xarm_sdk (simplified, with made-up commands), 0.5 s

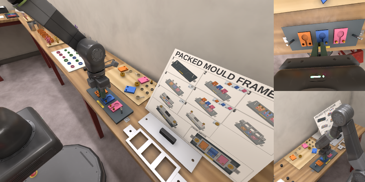R 418 -92 49, 0 0 -100, -14 -99 0, 8. Camera 193 -479 482, 57 44 -69, 63 -78 2
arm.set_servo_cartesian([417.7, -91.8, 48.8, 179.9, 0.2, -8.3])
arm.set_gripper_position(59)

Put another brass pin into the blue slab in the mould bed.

arm.set_servo_cartesian([417.5, -91.5, 33.2, 179.9, 0.2, -8.3])
arm.set_gripper_position(0)
